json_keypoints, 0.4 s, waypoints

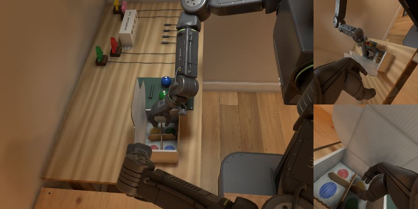R 490 39 81, -3 11 -99, 100 4 -2, 24, tips 12 20 105, 20 57 105, 5 57 105, -8 34 55, -18 33 50. L 508 301 260, 34 -4 -94, 12 99 0, 24, tips 13 -14 104, 13 -65 105, 5 -36 62, -9 -34 56, -18 -32 50. Base. Camera 344 646 983, 15 -61 -78, -99 -12 -10
{"right": {"points": [493.3, 25.8, 200.6, 467.8, 38.6, 81.9, 512.1, 40.2, 80.9], "thumb": [12.4, 20.3, 104.9], "index": [19.6, 57.3, 105.0], "middle": [5.1, 57.3, 105.0], "ring": [-8.0, 34.2, 55.2], "little": [-17.9, 32.9, 50.2]}, "left": {"points": [467.1, 305.9, 372.3, 510.5, 322.7, 259.6, 505.0, 278.8, 259.5], "thumb": [13.1, -13.8, 104.3], "index": [13.2, -65.0, 105.5], "middle": [5.2, -36.3, 62.0], "ring": [-8.6, -33.5, 55.7], "little": [-18.1, -32.4, 49.7]}, "base": [0.0, 0.0, 0.000]}

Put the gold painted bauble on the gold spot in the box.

{"right": {"points": [476.6, 24.2, 248.8, 452.2, 29.3, 129.3, 495.4, 39.2, 129.2], "thumb": [12.3, 20.4, 104.9], "index": [19.7, 57.3, 105.0], "middle": [5.1, 57.2, 105.0], "ring": [-8.0, 34.0, 55.0], "little": [-17.8, 32.9, 50.3]}, "left": {"points": [467.0, 305.6, 372.3, 510.4, 322.6, 259.5, 504.9, 278.6, 259.5], "thumb": [13.8, -14.4, 103.9], "index": [13.7, -65.2, 105.9], "middle": [5.2, -36.3, 62.1], "ring": [-8.7, -33.5, 55.7], "little": [-17.8, -32.4, 49.7]}, "base": [0.2, 0.1, 0.000]}
